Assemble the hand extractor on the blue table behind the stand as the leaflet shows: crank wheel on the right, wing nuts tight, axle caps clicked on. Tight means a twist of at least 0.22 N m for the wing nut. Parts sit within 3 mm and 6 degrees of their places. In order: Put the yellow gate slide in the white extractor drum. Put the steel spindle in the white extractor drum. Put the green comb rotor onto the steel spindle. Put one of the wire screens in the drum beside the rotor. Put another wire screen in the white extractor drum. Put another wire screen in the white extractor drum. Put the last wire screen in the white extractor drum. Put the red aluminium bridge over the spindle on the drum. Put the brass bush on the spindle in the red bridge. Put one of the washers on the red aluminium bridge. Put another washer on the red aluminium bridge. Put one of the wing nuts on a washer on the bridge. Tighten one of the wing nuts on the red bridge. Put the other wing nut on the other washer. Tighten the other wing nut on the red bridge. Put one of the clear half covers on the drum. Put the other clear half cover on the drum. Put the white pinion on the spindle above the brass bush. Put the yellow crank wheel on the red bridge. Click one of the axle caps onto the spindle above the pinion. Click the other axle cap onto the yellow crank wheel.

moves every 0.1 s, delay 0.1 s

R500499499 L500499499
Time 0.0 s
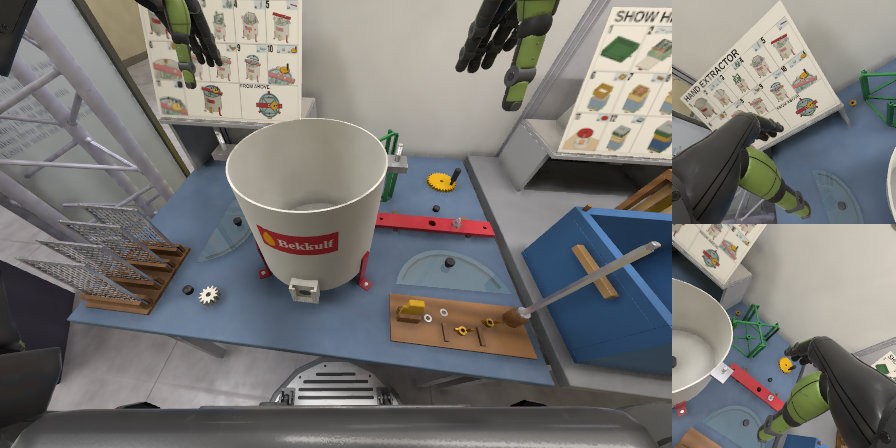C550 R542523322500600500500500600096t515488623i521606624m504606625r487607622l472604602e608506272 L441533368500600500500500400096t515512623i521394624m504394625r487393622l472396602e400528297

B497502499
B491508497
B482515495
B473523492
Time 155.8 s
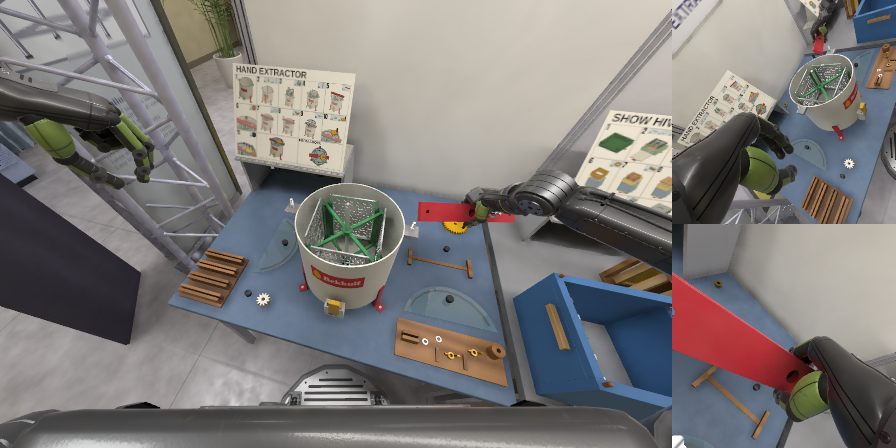C550 R589610350500600500508500600007t514535621i523558622m505555621r490543555l478542551e629557260 L425551316500600500423500436014t515468624i523438625m506438625r490460566l478461560e367544253

R496445499500502500500
R491446499500502500500
R485447499500503500500e495487517
R477451498500503500500e491485520
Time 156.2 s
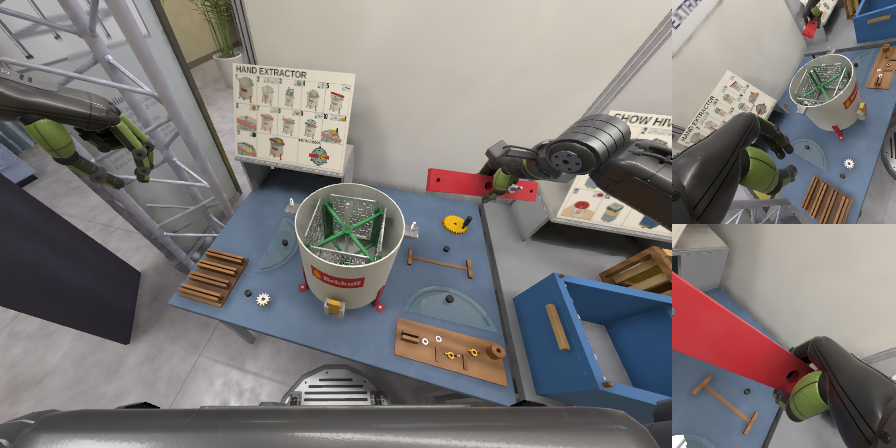C550 R587590349500600500511500599007t514535621i523558622m505555621r490543555l478542551e629554262 L425551316500600500423500436014t515468624i523438625m506438625r490460566l478461560e367544253

R470455497500502500500
R461464495500502500500
R454471495500503500500
R450482494500503500500
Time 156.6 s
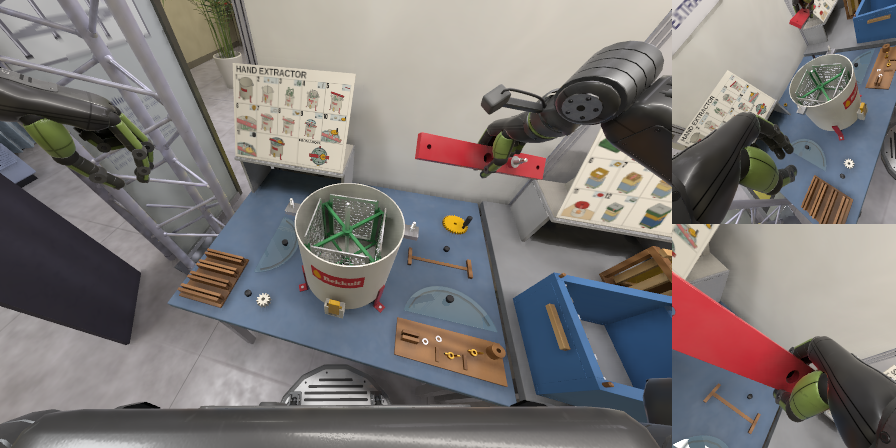C550 R572570348500600500515500599007t514535621i523558622m505555621r490543555l478542551e622547277 L425551316500600500423500436014t515468624i523438625m506438625r490460566l478461560e367544253

R449489494500502500500
R448496494500502500500e472489533
R448499493501502500500e469490532
R448502493501502500500e465493532
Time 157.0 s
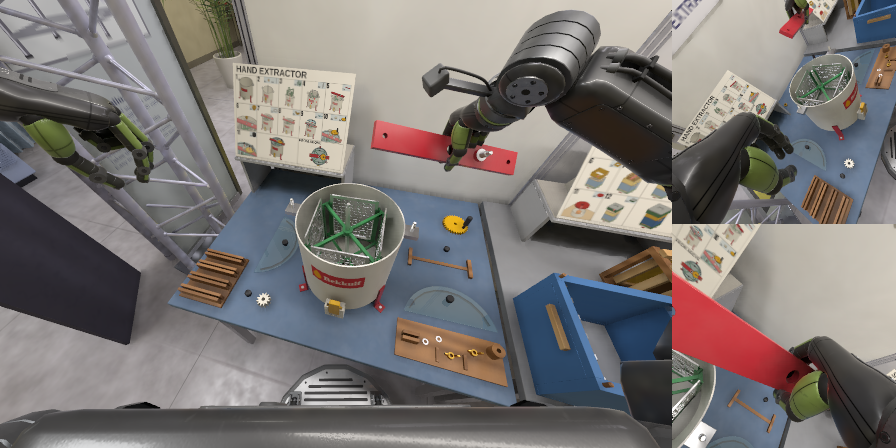C550 R553567346500600500518500598007t514535621i523558622m505555621r490543555l478542551e613543288 L425551316500600500423500436014t515468624i523438625m506438625r490460566l478461560e367544253

R448503493500502501500e462492530
R448503493500502501500e460485526
R449504493500502500500e459477521
R450505493501503500500e458477518
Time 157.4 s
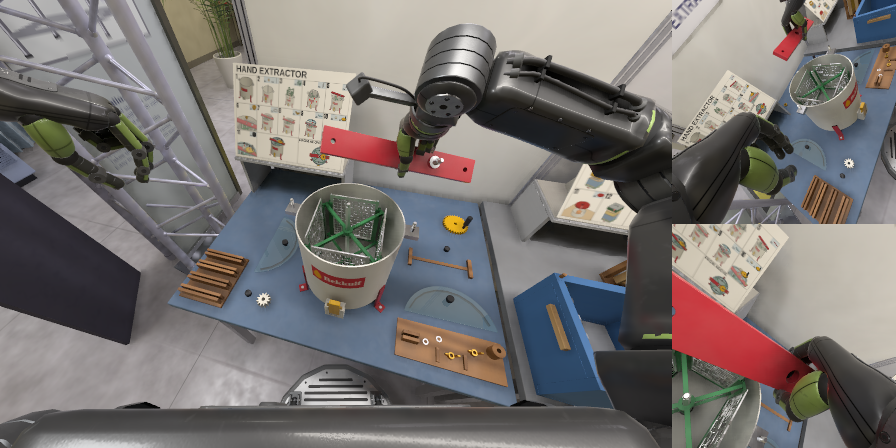C550 R527570343500600500522500598007t514535621i523558622m505555621r490543555l478542551e593536303 L425551316500600500423500436014t515468624i523438625m506438625r490460566l478461560e368544252

R454509493e458483515
R470516495500501501500e472491509
R487521498500501501500e487501505
R498513499t507530484i498490497m500492495
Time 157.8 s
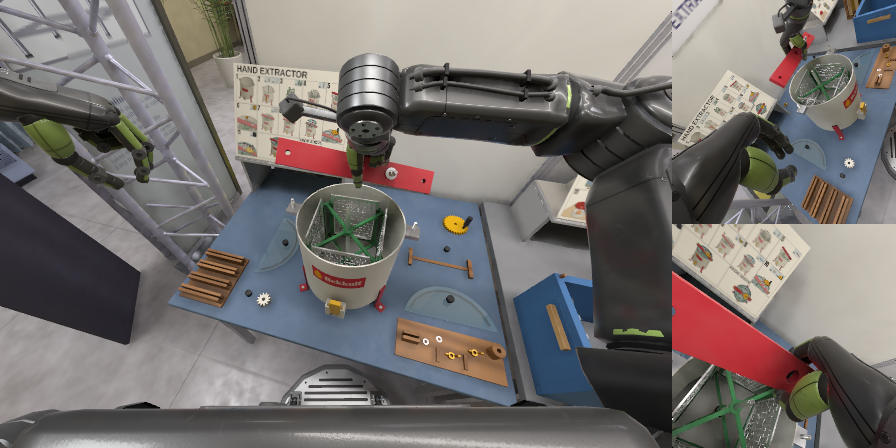C550 R510577341501600499525500597007t514535621i523558622m505555621r490543555l478542551e581532308 L425552316500600500423500436014t515468624i523438625m506438625r490460566l478461560e368544253

hold
R502498498
hold
hold
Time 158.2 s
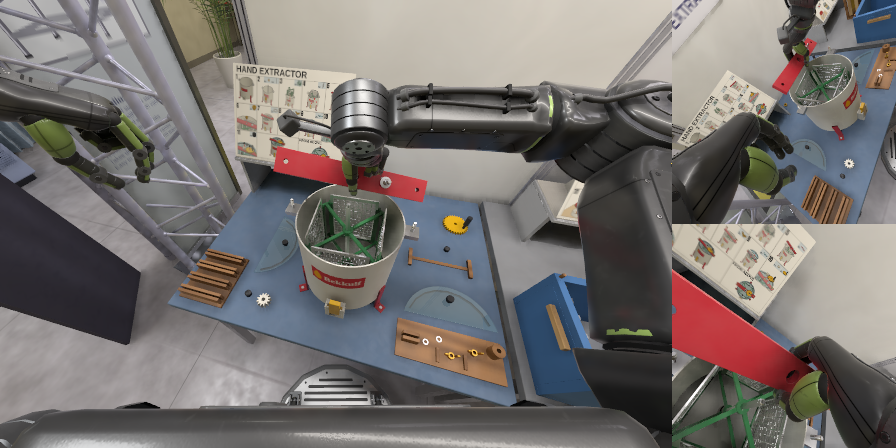C550 R510580341500600500526500597007t515535621i523559622m506555620r490543555l478542551e580533308 L425551316500600500423500436014t515468624i523438625m506438625r490460566l478461560e368544252

hold
R502498499
R503498499
hold
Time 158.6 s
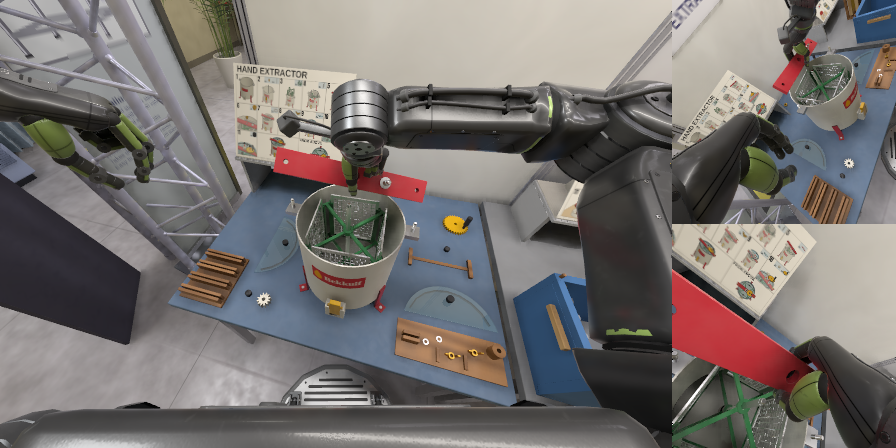C550 R510580341500600500526500597007t515535621i523559622m506555620r490543555l478542551e581533308 L425551316500600500423500436014t515468624i523438625m506438625r490460566l478461560e368544252

hold
hold
R510489499500502497500
R520482500499504495500
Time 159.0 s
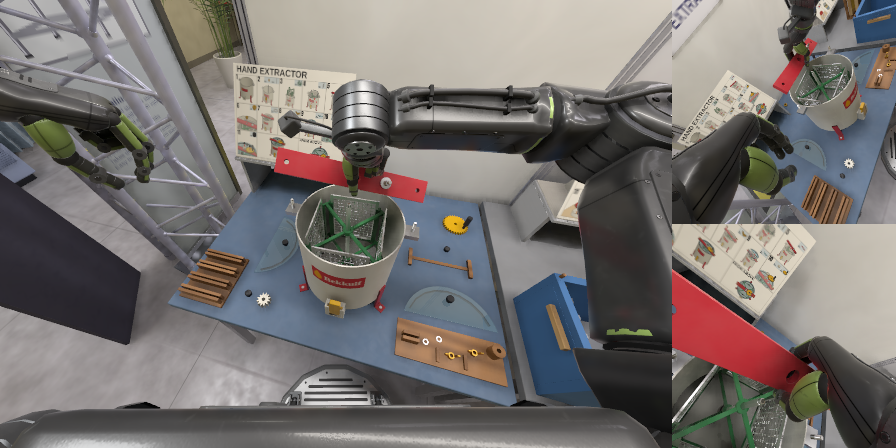C550 R510580341501600499526500597007t515535621i523559622m506555620r490543555l478542551e581533308 L425551316500600500423500436014t515468624i523438625m506438625r490460566l478461560e368544252

R530484500498504495500e514482489
R538491500498504494500e520482486
R544498501498505494500e524492486
R546503501498505494500e525501487
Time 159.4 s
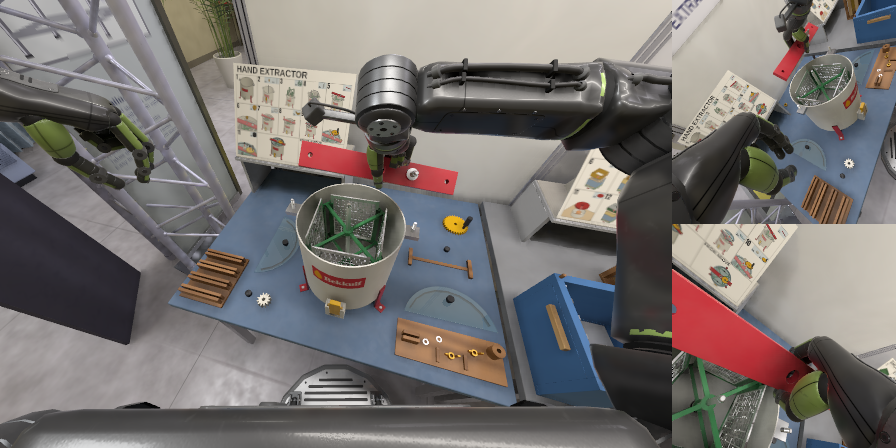C550 R527575342510599496533501594007t515535621i523559622m506555620r490543555l478542551e590527302 L425551316500600500423500436014t515468624i523438625m506438625r490460566l478461560e368544253

R546505501498504494500e526505487
R545504501498504494500e525505486
R546505501498504494500e524505485
R546504501498505494500e524505484
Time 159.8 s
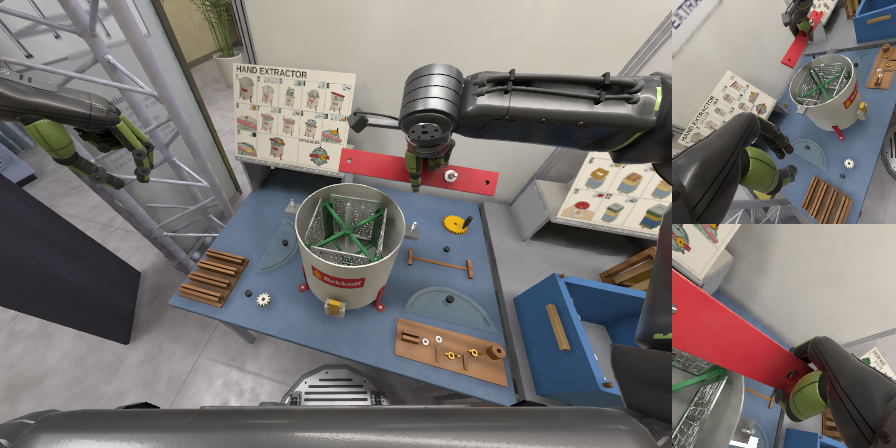C550 R545578342518598492539501592007t515535621i523559622m506555620r490543555l478542551e598528297 L425551316500600500423500436014t515468624i523438625m506438625r490460566l478461560e368544252

R546504501498505494500e522506484
R546505501498504494500e521508484
R546506501499504494500e520507483
R545509500499504494500e517506484
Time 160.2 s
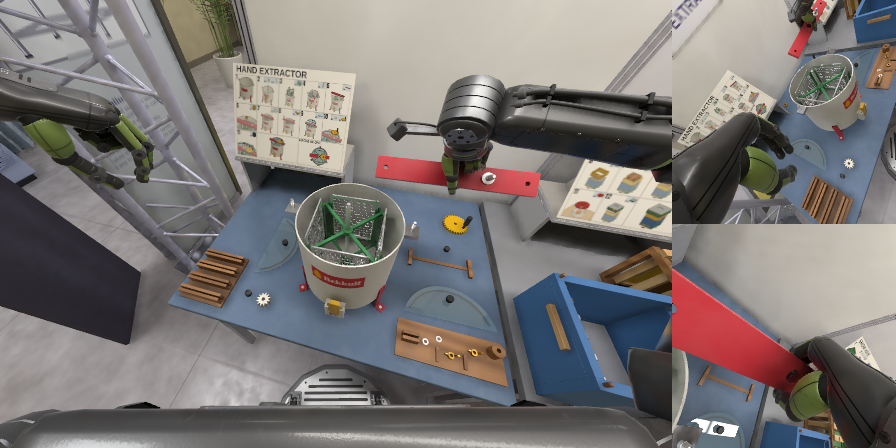C550 R565581343525596487545500589007t515535621i523559622m506555620r490543555l478542551e608532290 L425551316500600500423500436014t515468624i523438625m506438625r490460566l478461560e368544252

R542515500498504494500
R538521501498504495500
R531530501499503496500t507530485i499491498m499491495
R524536500500502496500
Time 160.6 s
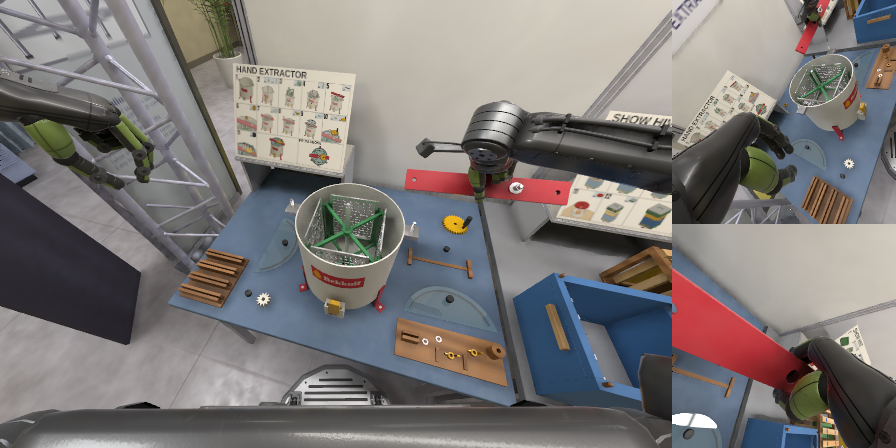C550 R585592344532593482550499586007t515535621i523559622m506555620r490543555l478542551e616538283 L425551316500600500423500436014t515468624i523438625m506438625r490460566l478461560e367544253

R515540499
R507542499500501499500i498489497
R502544499
R500544499501500500500
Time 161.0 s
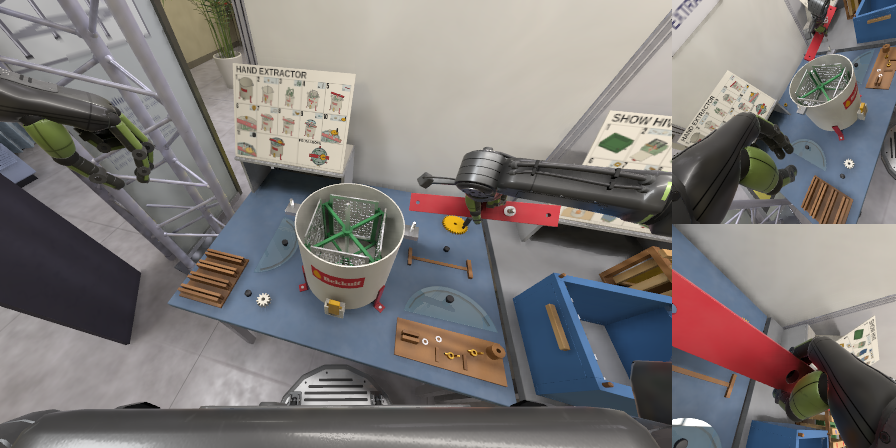C550 R589609344534592481552499585008t515535622i523560623m505555620r490543555l478542551e617544283 L425551316500600500423500436014t515468624i523438625m506438625r490460566l478461560e367544252

R500544498
R500544498e493517509
R500544499e491516510
R500543499501499500500
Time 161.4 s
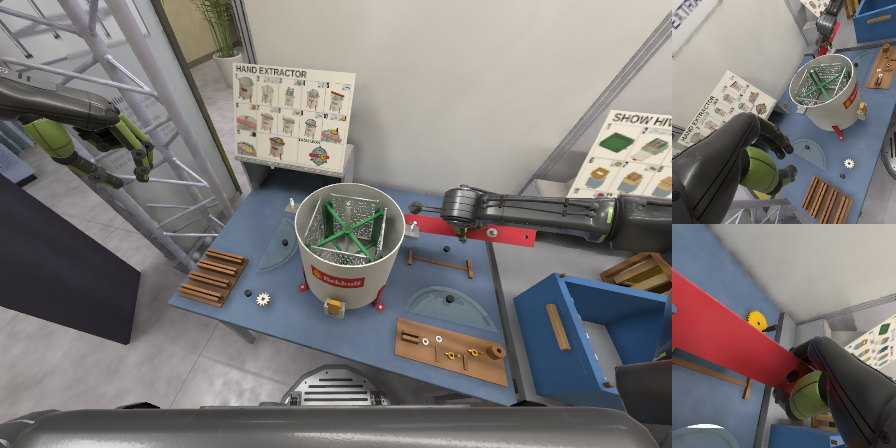C550 R590630344534592481552498585008t515535622i523560623m505555620r490543555l478542551e615552286 L425551316500600500423500436014t515468624i523438625m506438625r490460566l478461560e367544253

R499543499
R500543498
R500539499
R500534499e488519507
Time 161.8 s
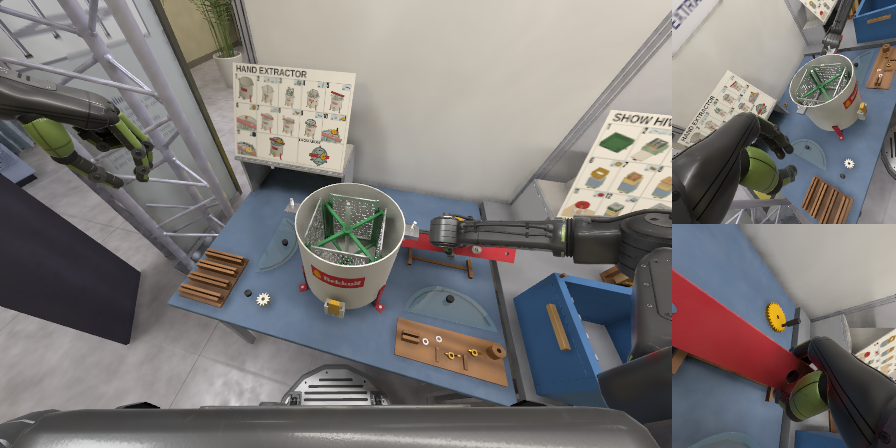C550 R590650344534592481552498586008t515535622i523560623m505555620r490543555l478542551e611562290 L425551316500600500423500436014t515468624i523438625m506438625r490460566l478461560e367544253

R499527499e489513507
R500520499
R500510499
hold
